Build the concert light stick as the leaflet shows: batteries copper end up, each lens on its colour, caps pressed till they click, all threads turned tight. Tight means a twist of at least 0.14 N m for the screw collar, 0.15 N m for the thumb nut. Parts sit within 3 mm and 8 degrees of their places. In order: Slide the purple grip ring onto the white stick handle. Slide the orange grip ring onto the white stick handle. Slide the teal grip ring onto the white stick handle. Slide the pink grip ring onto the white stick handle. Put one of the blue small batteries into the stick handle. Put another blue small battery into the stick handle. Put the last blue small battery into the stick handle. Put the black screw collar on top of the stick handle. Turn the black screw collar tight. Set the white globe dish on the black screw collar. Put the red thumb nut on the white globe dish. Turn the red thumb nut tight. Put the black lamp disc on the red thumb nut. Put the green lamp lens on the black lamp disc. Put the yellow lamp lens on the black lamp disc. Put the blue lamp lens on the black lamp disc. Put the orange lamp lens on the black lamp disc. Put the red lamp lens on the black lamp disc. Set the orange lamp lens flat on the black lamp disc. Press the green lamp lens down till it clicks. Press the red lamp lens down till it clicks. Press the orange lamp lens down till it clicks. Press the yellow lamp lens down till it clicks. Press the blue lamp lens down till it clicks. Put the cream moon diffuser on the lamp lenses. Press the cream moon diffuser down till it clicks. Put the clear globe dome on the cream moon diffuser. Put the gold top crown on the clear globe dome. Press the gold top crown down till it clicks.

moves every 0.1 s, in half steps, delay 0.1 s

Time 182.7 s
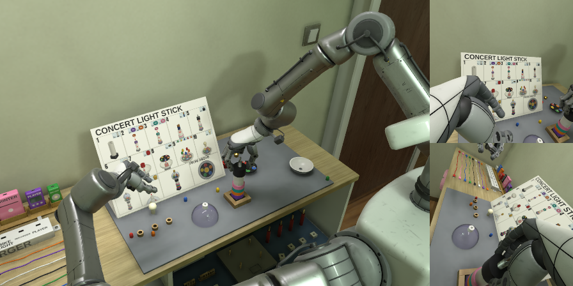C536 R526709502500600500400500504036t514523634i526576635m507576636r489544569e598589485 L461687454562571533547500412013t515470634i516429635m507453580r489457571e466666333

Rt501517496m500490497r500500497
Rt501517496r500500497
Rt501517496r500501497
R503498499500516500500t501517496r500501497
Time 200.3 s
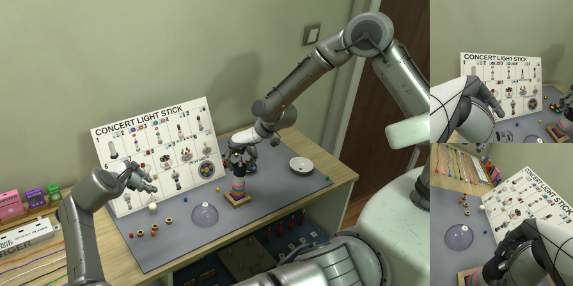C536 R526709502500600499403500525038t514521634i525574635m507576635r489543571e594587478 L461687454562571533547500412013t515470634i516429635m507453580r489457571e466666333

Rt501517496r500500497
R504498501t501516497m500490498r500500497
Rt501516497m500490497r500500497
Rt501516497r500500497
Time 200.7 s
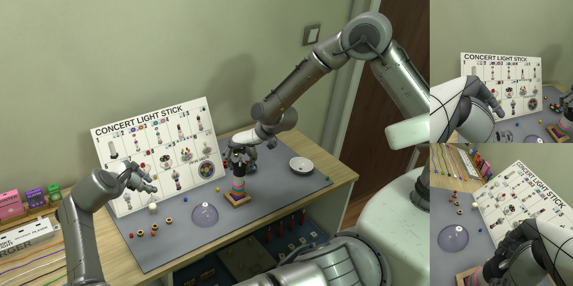C536 R526709502500600500405500531035t514524634i526574635m506576635r489543567e593586475 L461687454562571533547500412013t515470634i516429635m507453580r489457571e466666333

Rt500511498i499495499m500494498r500500499
R503498499500498500500t500503500i500499500m500499500r500500501
Rt500500499i500501500m500501500r500500502
R503498499500496500500t500500499i500501500m500501500
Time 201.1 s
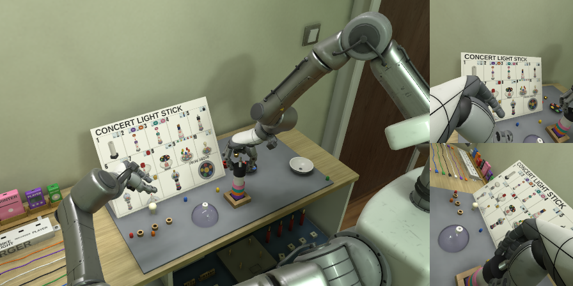C536 R525709502500600500405500530036t514522634i525574635m507576636r489543565e593586475 L461687454562571533547500412013t515470634i516429635m507453580r489457571e466666333

Rt500500499i500501500m500501500
R502498501500496500500t500499500i500501500m500501500
R504498501500490500500t499497501i500504500m500504500
R504498500499472502500t499494501i500507500m500506500r500500502
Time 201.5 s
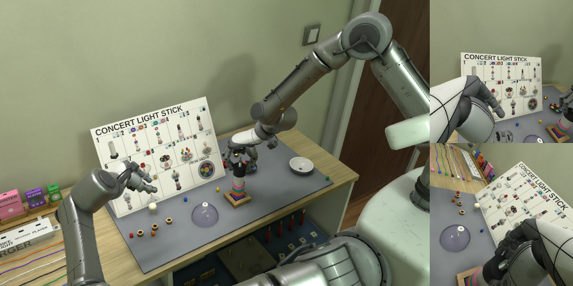C536 R525709501500600500404500528039t514521633i526576635m507578636r489543567e593587476 L461687454562571533547500412013t515470634i516429635m507453580r489457571e466666333

R504498500499464502500t499496500r500500503
R504498501500476500500t500499500i500504500r500500503
R504498501500492500500t500502500r500500502
R501498496
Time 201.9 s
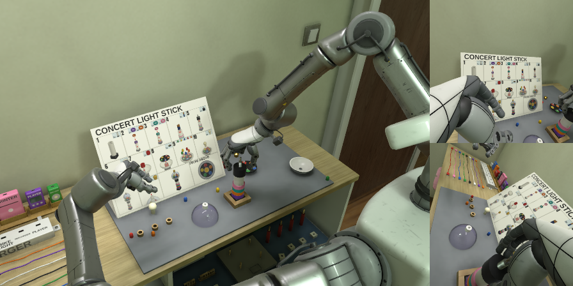C536 R526709502500600500400500509051t513516634i526582635m507584636r489543570e598588484 L461687454562571533547500412013t515470634i516429635m507453580r489457571e466666333

Rt500501500r500500501
hold
hold
hold
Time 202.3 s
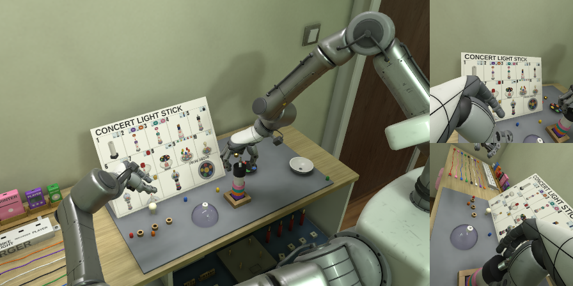C536 R525709501500600500400500508049t513518634i526583635m507584636r489543571e598588484 L461687454562571533547500412013t515470634i516429635m507453580r489457571e466666333

R503498499500498500500
R503498499500496500500
R503498499500496500500
hold
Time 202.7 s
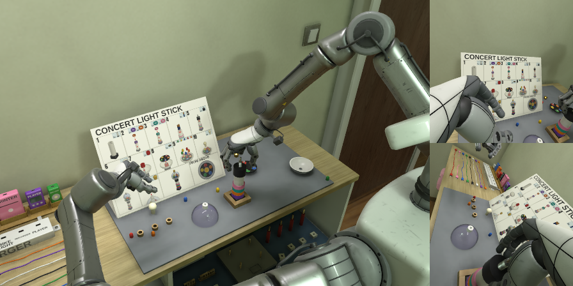C536 R525709502500600500400500507049t513518634i526583635m507584636r489543571e598589485 L461687454562571533547500412013t515470634i516429635m507453580r489457571e466666333

R504498500500496500500
hold
hold
hold
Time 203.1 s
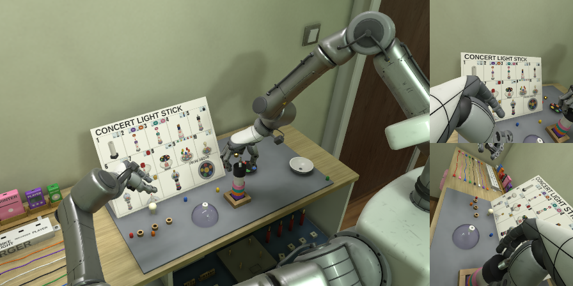C536 R526709502500600500400500504049t513518634i526583635m507584636r489543571e599589485 L461687454562571533547500412013t515470634i516429635m507453580r489457571e466666333

Rt500502500i500498500m500497499
R504500501499500502500t501505500i500495500m500494499
Rm500495500
R504498500t501504500i500495500m500496500
Rt501504500i500495500m500496500
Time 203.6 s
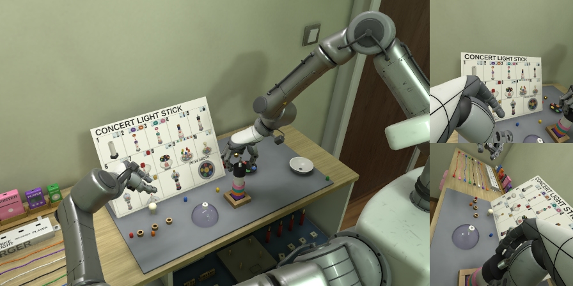C536 R526709502500600500400500504041t514522634i526579635m507579635r489543571e599589486 L461687454562571533547500412013t515470634i516429635m507453580r489457571e466666333

R503498499500504500500t500499500i500495500m500495500
R503498499500530500500t500501500i500499500m501500500
R503498499500552500500t501508498i499498499m500498499r500500499
R503498499500538500500t501516497i499496499m500496498r500500497
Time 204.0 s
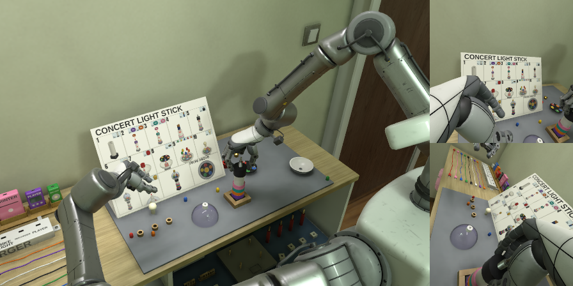C536 R526709502500600499401500513038t514521634i526575636m507576635r489543571e597588483 L461687454562571533547500412013t515470634i516429635m507453580r489457571e466666333

R503498499502514501500t502519496i499492498m499492497
Rt501517496r500500497
R504498501t501516497i499490498m500491498r500500497
Rt501516497r500500497
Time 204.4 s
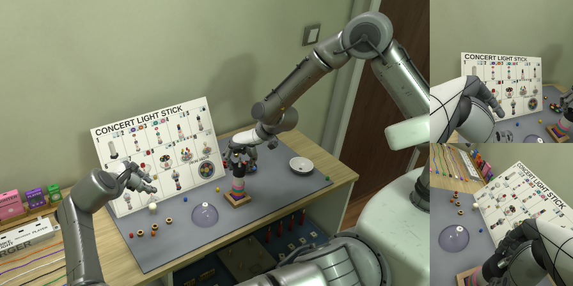C536 R526709502499600500405499530035t514525634i526576635m506576635r489543568e594587477 L461687454562571533547500412013t515470634i516429635m507453580r489457571e466666333

Rt501514497i499492498m500493498
Rt500506499i500497500m500497499r500500501
R503498499500498500500t500501500i500501500m500501500
Rt500500499i500501500
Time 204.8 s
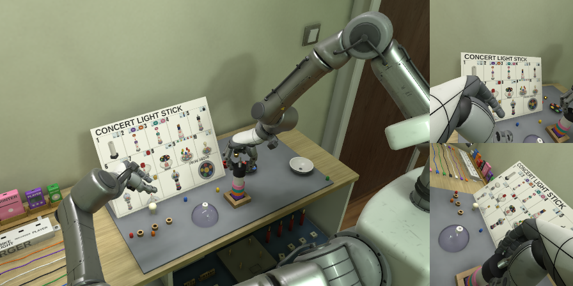C536 R526709502500600500405500530036t514524634i526576635m507576635r489543565e593587476 L461687454562571533547500412013t515470634i516429635m507453580r489457571e466666333

R503498499500496500500i500501500m500501500
Rt500499500i500501500m500501500
R503498499500496500500t500498500i500503499m499503499
R504498500500480500500t499495501i500506500m499506500r500500501
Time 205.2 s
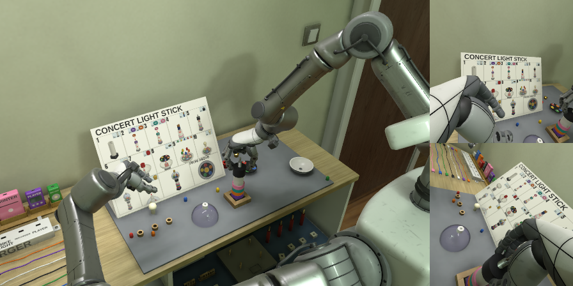C536 R526709502500600500404500528039t514522633i526578636m507578635r489543567e594587477 L461687454562571533547500412013t515470634i516429635m507453580r489457571e466666333

R504500501500464500500t499496500m500505500r500500503
R504500501500470500500t500498500r500500503
R504498501r500500503
hold
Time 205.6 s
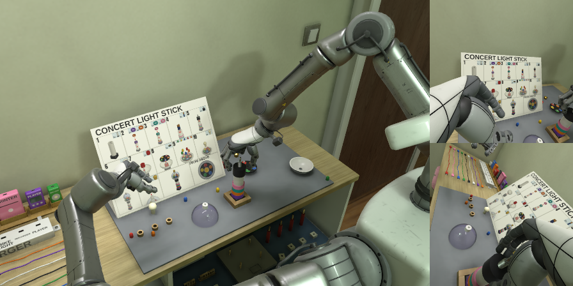C536 R526709502500600500400500509049t513518634i526583635m507583635r489543569e598588484 L461687454562571533547500412013t515470634i516429635m507453580r489457571e466666333

hold
hold
hold
R504500501499498502500
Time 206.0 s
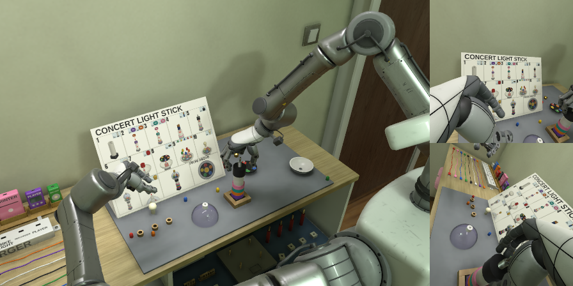C536 R526709502500600500400500509049t513518634i526584635m507584635r489543571e598588484 L461687453562571533547500412013t515470634i516429635m507453580r489457571e466666333

R503498499
R503498499500496500500
hold
R503498499500496500500
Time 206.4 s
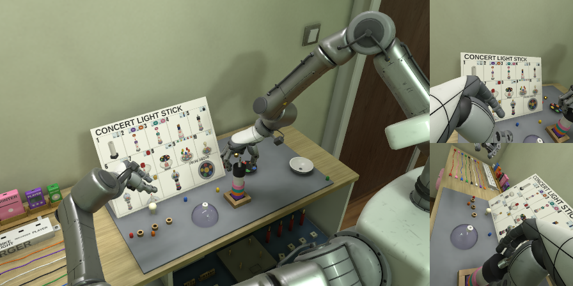C536 R526709502500600500400500507049t513518634i526584635m507584635r489543571e599589485 L461687454562571533547500412013t515470634i516429635m507453580r489457571e466666333

hold
hold
hold
hold
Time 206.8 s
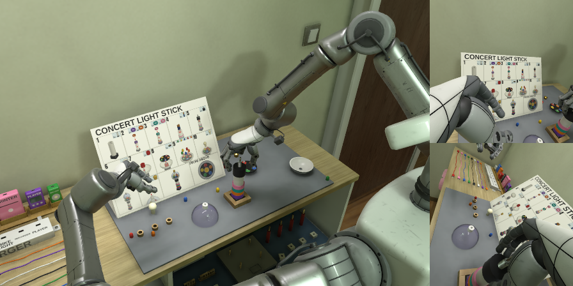C536 R526709502500600500400500505049t513518634i526584635m507584635r489543571e599589486 L461687454562571533547500412013t515470634i516429635m507453580r489457571e466666333

Rt500503500i500496500m500497500
R502500501t501505500i500495500m500495500
Ri500495500m500495500
Rt501504500i500495500m500495500
Ri500495500m500495500
R503498499500504500500t500499500i500494500m500495500
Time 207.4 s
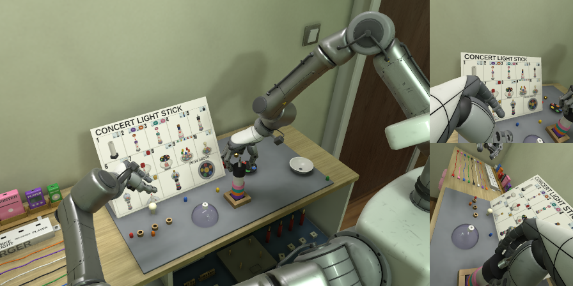C536 R526709502500600500400500505039t514523634i526578636m507578635r489543571e599589486 L461687454562571533547500412013t515470634i516429635m507453580r489457571e466666333

R503498499500530500500t500503500i499498500m500499500
R503498499500552500500t501511499i499497499m500497499r500501498
R503498497500538500500t502519496i499495498m500495497r500500497
R503498499t501517496i499492498m500493497r500500497
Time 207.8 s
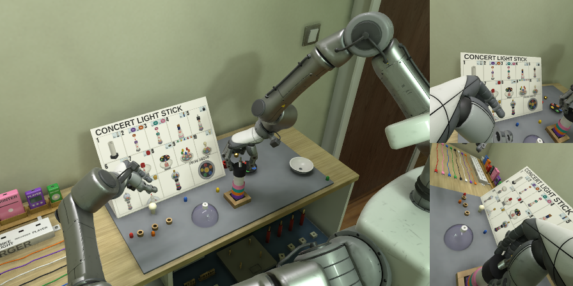C536 R526709502500600499403500525037t514523634i526576636m507576636r489543570e594587478 L461687454562571533547500412013t515470634i516429635m507453580r489457571e466666333

Rt501518496i499489498m500490497r500500497
Rt501517497r500500497
Rt501517497r500500497
Rt501518496r500501497
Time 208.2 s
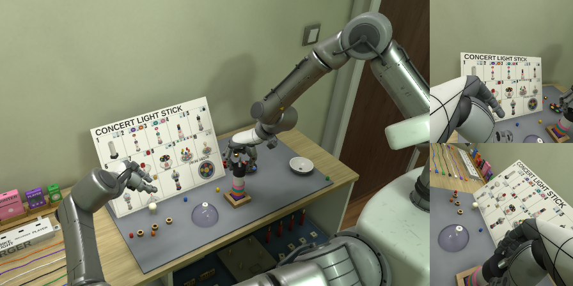C536 R526709502500600499405500531035t514524634i527575636m507575635r489544566e593587476 L461687454562571533547500412013t515470634i516429635m507453580r489457571e466666333

Rt501510498i499495499m500495499r500500499
Rt500501500i500499500m500499500r500500502
R503498499500498500500t500499500i500501500m500501500
R503498499500496500500i500501500
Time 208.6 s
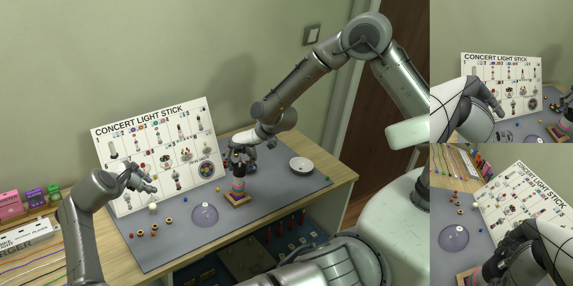C536 R525709502500600500405500530036t514523634i527575636m507576636r489544565e593587476 L461687454562571533547500412013t515470634i516429635m507453580r489457571e466666333

Ri500501500m500501500
R504498500500496500500t500499500i500501500m500501500
R504498500500488500500t499496500i500505500m500505500
R504500500499470502500t499494499i499507499m500508499r500500502
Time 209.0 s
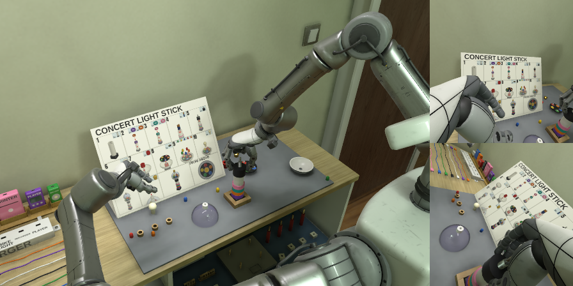C536 R526709502500600500404500528039t514522634i527577636m507577636r489544566e593587477 L461687454562571533547500412013t515470634i516429635m507453580r489457571e466666333

R504500501499464502500t499496500m500506500r500500504
Rt500499500i499503500m500502500
R503498499500494500500t500501500r500500503
hold
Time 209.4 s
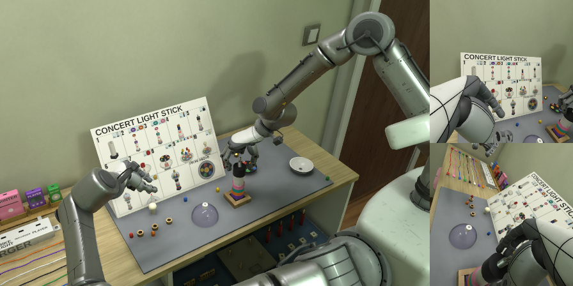C536 R526709502500600499400500509051t513517634i526584635m507584635r489544570e598589485 L461687454562571533547500412013t515470634i516429635m507453580r489457571e466666333

hold
hold
hold
R504498500500498500500
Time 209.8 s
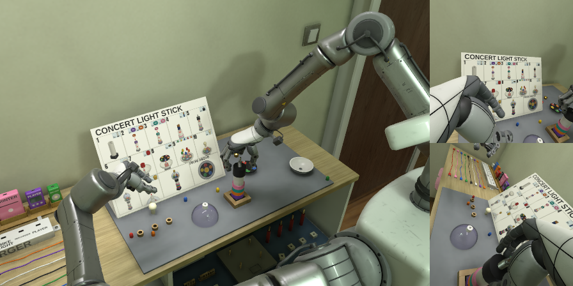C536 R525709502500600500400500508050t513518634i526584636m507584635r489544571e598589485 L461687454562571533547500412013t515470634i516429635m507453580r489457571e466666333

R503498499500496500500
hold
R503498499500498500500
R503498499500496500500e492506499
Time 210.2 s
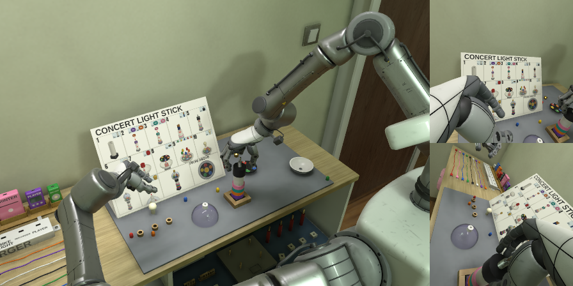C536 R526709502500600500400500507050t513518634i526584636m507584635r489544571e598589485 L461687454562571533547500412013t515470634i516429635m507453580r489457571e466666333

Re492506499
hold
hold
Rt501503500i500496500m500496500
R504498500t501505500i500495500m500495500
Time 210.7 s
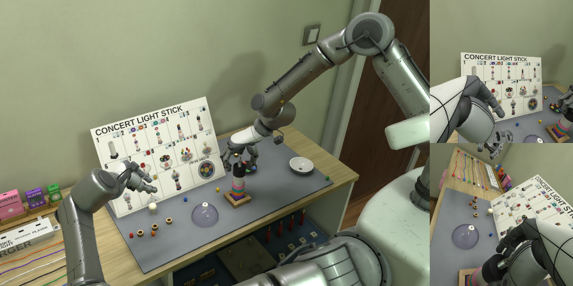C536 R525709502500600500400500505050t513518634i526584636m507584635r489544571e598589485 L461687454562571533547500412013t515470634i516429635m507453580r489457571e466666333

Ri500494500m500495500
Rt501504500i500494500m500495500
Rt501504500i500494500m500495500
R503498499499504502500t500499500i500494500m500495500
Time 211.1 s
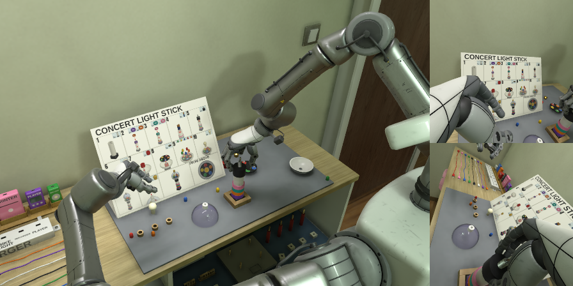C536 R526709502500600500400500505039t514522634i526577636m507578635r489544571e598589485 L461687454562571533547500412013t515470634i516429635m507453580r489457571e466666333

R503498499499530502500t500505499i500497499m500498499
R504500500500552500500t501513497i499496498m500496498r500500497
R503498499503538499500t502520496i499494498m500494497
R501498498502514501500t501518496r500500497
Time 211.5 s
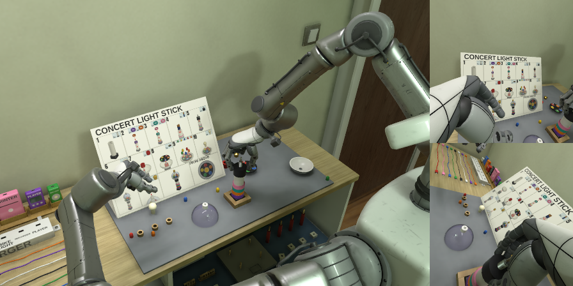C536 R526709502500600499403500525037t514522634i526575635m507576635r489544570e595587479 L461687454562571533547500412013t515470634i516429635m507453580r489457571e466666333

Rt501517496i499491498m499492497r500500497
R506498502t501516497r500500497
R504498500500500500500t501516497m499491498r500500497
Rt501516497r500501497
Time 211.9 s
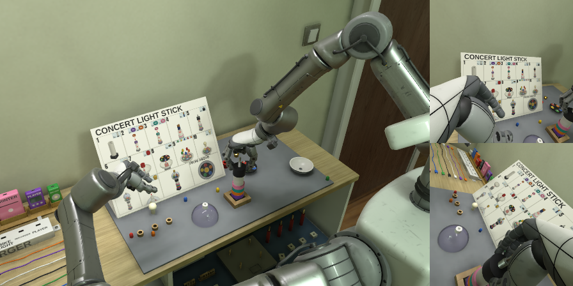C536 R526709502499600500405500531036t514524634i526575635m507576635r489544566e593587477 L461687454562571533547500412013t515470634i516429635m507453580r489457571e466666333

Rt500509499i499495499m500496499r500500499
R503498499500498500500t500501500i500501500m500500499r500500502
Rt500500499m500501500
R503498499500496500500i500501500m500501500
